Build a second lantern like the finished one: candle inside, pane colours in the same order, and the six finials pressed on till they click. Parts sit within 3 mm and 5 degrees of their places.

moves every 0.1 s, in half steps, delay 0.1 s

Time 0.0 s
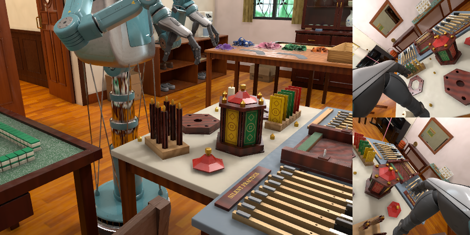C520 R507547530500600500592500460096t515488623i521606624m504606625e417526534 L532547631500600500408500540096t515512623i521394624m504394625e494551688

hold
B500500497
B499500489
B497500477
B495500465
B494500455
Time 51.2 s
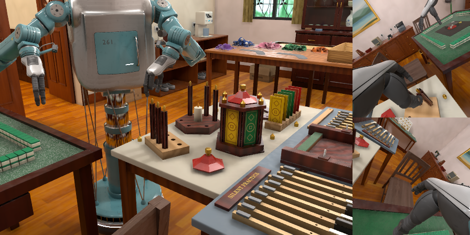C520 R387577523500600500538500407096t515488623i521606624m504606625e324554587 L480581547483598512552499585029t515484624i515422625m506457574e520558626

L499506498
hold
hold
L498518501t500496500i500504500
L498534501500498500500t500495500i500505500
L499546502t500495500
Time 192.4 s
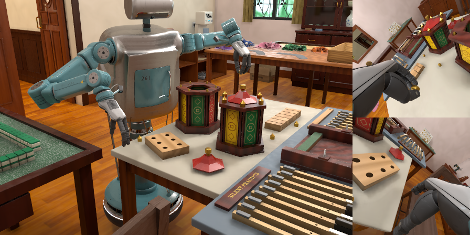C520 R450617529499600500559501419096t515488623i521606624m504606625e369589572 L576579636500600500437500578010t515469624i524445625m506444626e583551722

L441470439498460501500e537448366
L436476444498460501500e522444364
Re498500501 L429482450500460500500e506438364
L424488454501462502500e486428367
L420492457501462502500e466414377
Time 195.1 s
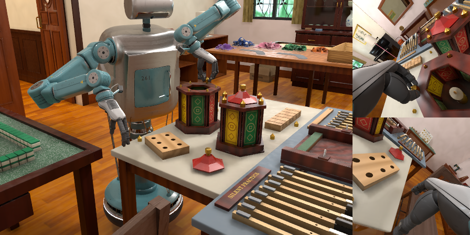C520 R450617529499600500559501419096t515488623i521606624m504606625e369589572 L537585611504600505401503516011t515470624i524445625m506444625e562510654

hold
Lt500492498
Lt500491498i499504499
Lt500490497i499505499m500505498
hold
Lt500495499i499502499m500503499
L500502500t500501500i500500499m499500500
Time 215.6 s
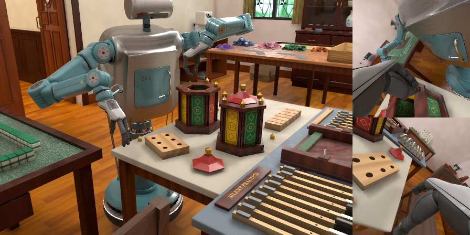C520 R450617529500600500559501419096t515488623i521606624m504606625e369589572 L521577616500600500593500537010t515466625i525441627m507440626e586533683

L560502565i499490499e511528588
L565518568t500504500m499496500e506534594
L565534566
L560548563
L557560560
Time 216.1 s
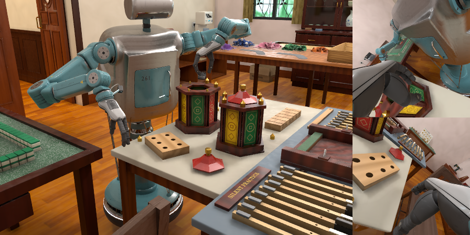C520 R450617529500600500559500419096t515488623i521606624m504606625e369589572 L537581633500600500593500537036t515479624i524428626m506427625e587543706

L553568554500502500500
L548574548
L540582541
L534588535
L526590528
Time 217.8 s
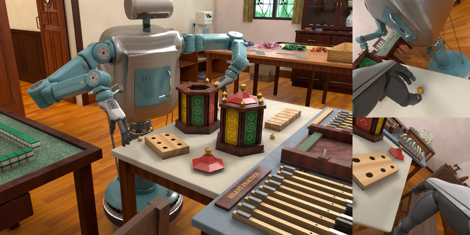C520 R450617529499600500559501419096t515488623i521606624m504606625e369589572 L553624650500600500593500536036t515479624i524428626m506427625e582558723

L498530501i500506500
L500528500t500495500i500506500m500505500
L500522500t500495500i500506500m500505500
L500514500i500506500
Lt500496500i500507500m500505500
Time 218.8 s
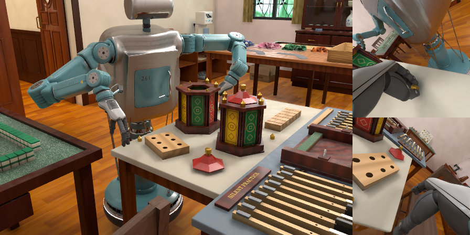C520 R450617529499600500559501419096t515488623i521606624m504606625e369589572 L553630650500600500593500536011t515468625i524443626m506440626e583559722

Lt501488496i499505498m500504498
hold
Li499506498m500505498
L499494498
L497486497e502490499
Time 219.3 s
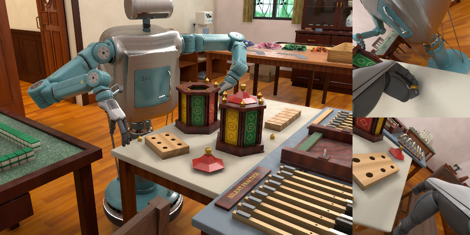C520 R450617529499600500559501419096t515488623i521606624m504606625e369589572 L553631650500600500593500536009t515466624i524443626m506440625e583559722

L492470494
L488450487
L480432480
L474420472
L466414465
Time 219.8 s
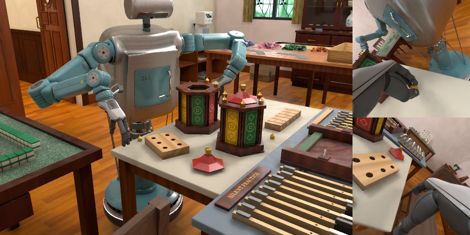C520 R450617529499600500559501419096t515488623i521606624m504606625e369588572 L550618647500600500593500536009t515466624i524444626m507440625e584555720

L463412460
L460412457
L457416455e515456438
L454420452
L451422449
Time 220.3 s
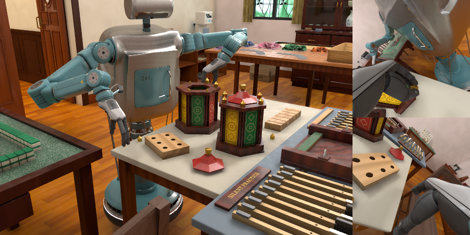C520 R450618529499600500559501419096t515488623i521606624m504606625e369589571 L540596636500600500593500536009t515466624i524444626m507440625e587546706

L448426445
L444434442
L443448439
L443462439e486458417
L449480447e484464430
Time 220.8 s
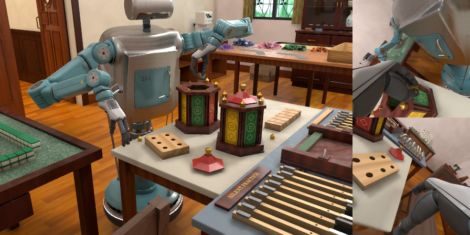C520 R450617529499600500559501419096t515488623i521606624m504606625e369589571 L525579621500600500593500536009t515466624i524444626m507440625e586534685

L460498459
L474510472
L488510485
L494506493
L498504499
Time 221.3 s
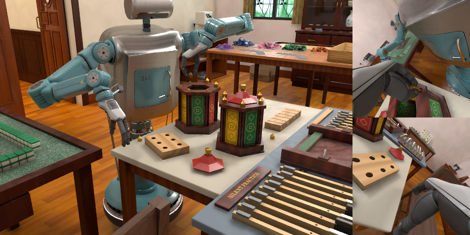C520 R450617529499600500559501419096t515488623i521606624m504606625e369589572 L518579613500600500593500536009t515466624i524444626m507440625e584531675

hold
hold
L500500500
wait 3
L500504500
L499508502499500498500
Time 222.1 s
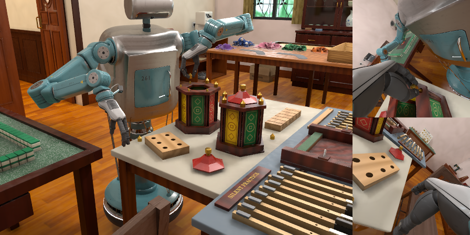C520 R450617529499600500559501419096t515488623i521606624m504606625e369589572 L517580613500600500593500536009t515466624i524444626m507440625e584531675

L499512502501500496500
L499514502
L501518502499500498500t502490497m499506498
L501520502
L501518502499500498500
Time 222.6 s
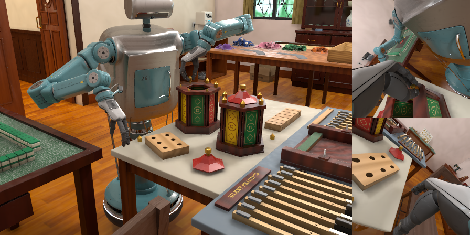C520 R450617529499600500559501419096t515488623i521606624m504606625e369589572 L517584613502600500593498536009t515466624i524444626m506440625e584532675

L500514500
hold
L500504500
hold
hold
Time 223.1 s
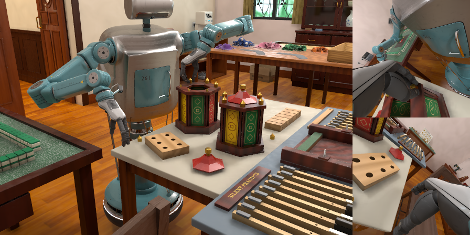C520 R450617529499600500559501419096t515488623i521606624m504606625e369589572 L517585613503600499593498536008t516466624i524444626m506441625e584533675

L500502500t500495499i499503499m500502499
L500500500t499500500i500500501m500500501
Lt500501500i500499500m500499500
Lt500501500i500498500m500498500
Lt500502499i500498499m500498499
Lt500503500i500497500m500497500
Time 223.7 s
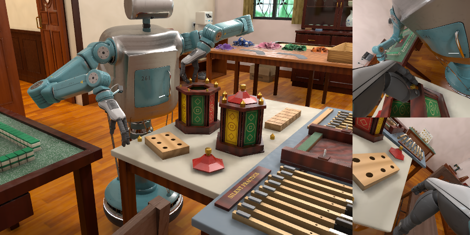C520 R450617529499600500559501419096t515488623i521606624m504606625e369589572 L517585613503600500593497536012t515468625i524442626m506439625e584533674

Lt500509500i500488500m500491500
Lm500491500
Li500490499m501494500
hold
hold
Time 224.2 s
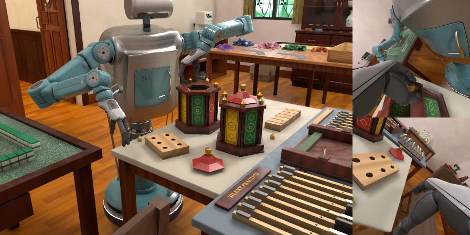C520 R450617529499600500559501419096t515488623i521606624m504606625e369589572 L517585613503600499593497536031t515476624i524430625m506430625e584533674

L502492499t500502500i500498500m500498500
L502480499t500502500e498486507
L509462496500496500500
L519446493500494500500
L538438486501490502500
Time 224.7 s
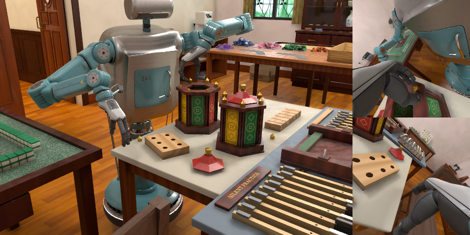C520 R449617529499600500559501419096t515488623i521606624m504606625e369589571 L519580613503600499593497537035t515478624i524428625m506428625e584530676

L557438479501484502500
L575452472501480502500e502494522
L588468467500476500500e503500520
L598490464500472500500e505506517
L602510463500472500500e507516513
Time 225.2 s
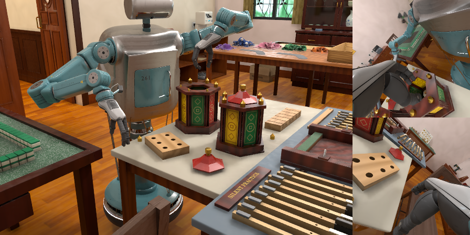C520 R449617529500600500559501419096t515488623i521606624m504606625e369589572 L536567606501600500585499552035t515478624i524428625m506428625e584530681

L598528464500474500500e508520506
L592544466500474500500e508524500
L585558468500476500500e508526500
L577570472500478500500
L564584477498482501500
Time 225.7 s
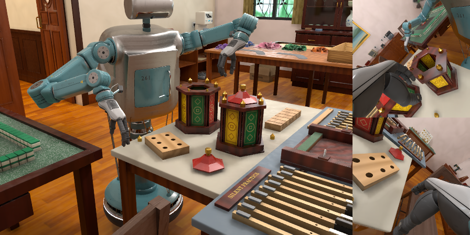C520 R450617529500600500559500419096t515488623i521606624m504606625e369588572 L560578597500600501571499570035t515478624i524428625m506428625e587536682

L549594481498486501500
L536602487499490498500e507538494
L525606491499492498500e505534495
L513606495
L507602496
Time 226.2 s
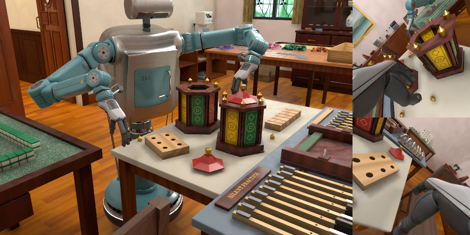C520 R450617529499600500559501419096t515488623i521606624m504606625e369588572 L571603593500600500563500578035t515478624i524428625m506428625e588547680

L504590499
L500574500
L500550500
L500528500e499504496
L500512500e499496498
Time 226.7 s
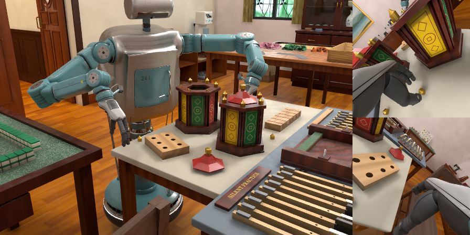C520 R450617529499600500559501419096t515488623i521606624m504606625e369588572 L572622593500600500563500578035t515478624i524428625m506428625e589555678

Le500498500
hold
hold
L498510501t500497500i499502500m500502500
L498522501t500495500i499504500m500505500
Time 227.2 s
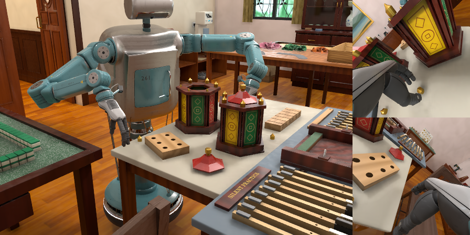C520 R450617529500600500559501419096t515488623i521606624m504606625e369588572 L571624593500600500563500578035t515478624i524428625m506428625e589555678

L498530501t500495500
L500530500t500495500i500503500m500505500
L500524500t500496500i500503500m500505500
L499514498t500496500i500503500
L499506498t500496500i500503500m500505500
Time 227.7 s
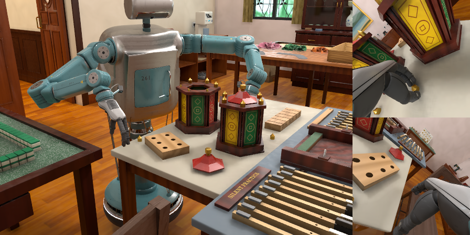C520 R450617529499600500559501419096t515488623i521606624m504606625e369588572 L571630593500600500563500578020t515470624i523434625m506436625e588558677

L500502500t500496500i500503500m500505500
Lt500496500i500503500
Lt500496500i500503500m500505500
Lt500501500i500503500m500499500
Li500504501m500499500
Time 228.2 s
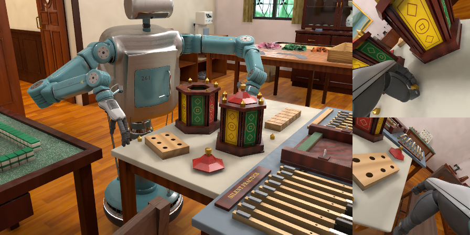C520 R450617529499600500559501419096t515488623i521606624m504606625e369588572 L571631593500600500563500578014t516468625i523438625m506440626e588558677

hold
Li500505500
Li500507500
L500494500i500505500
L500484500t500494499i500502499m500502499
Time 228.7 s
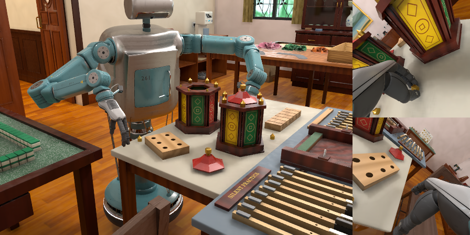C520 R450617529499600500559501419096t515488623i521606624m504606625e369588572 L571630593500600500563500578014t515470625i524444627m506439626e588558677

L500466500t500492498m500503499
L500444500
L500420500t501494499i499504499m500503500e501456512
L500402500t501494499i499505498m500503499
L498392499t501493498i499506498m500504498
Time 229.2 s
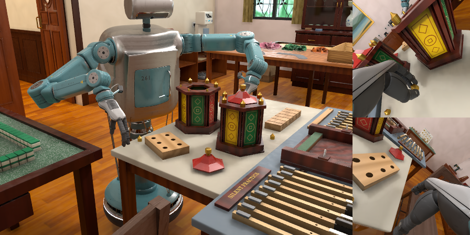C520 R450617529499600500559501419096t515488623i521606624m504606625e369589572 L571614593500600500563500578011t515467624i524442626m506441625e589550679

L493388498
L485390498t502492498m500503499e494454502
L476392496e491450498
L464398491e489450488
L451404488e486452485
